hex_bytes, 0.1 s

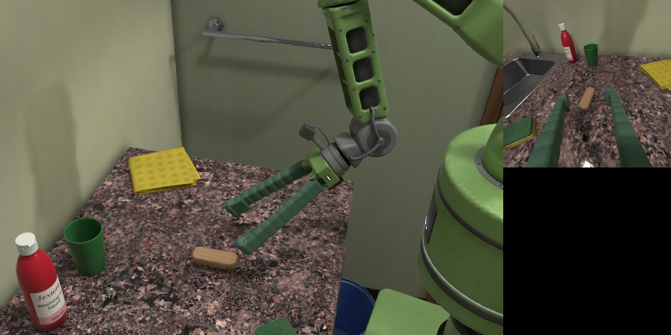R -13 740 812, -79 58 -20, -21 4 98, 98. Camera 841, 1 59 81, 100 -1 0

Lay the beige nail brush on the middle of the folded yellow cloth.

7EB7D182D7B57FC8035F7
